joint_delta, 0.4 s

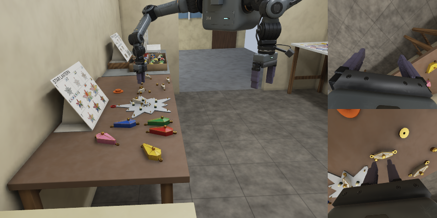R joints 72 67 -106 102 -60 -13 9, 387 -404 83, 0 0 -100, -92 -39 0, 29. L joints -4 108 -17 128 -62 1 37, 300 449 244, 0 0 -100, 100 0 0, 94. Torso joints 666. Base. Camera 1183 987 545, -53 -75 -39, -81 59 -4

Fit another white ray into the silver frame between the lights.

R491509497489515502478500 L500500501500500500500500 B500500500
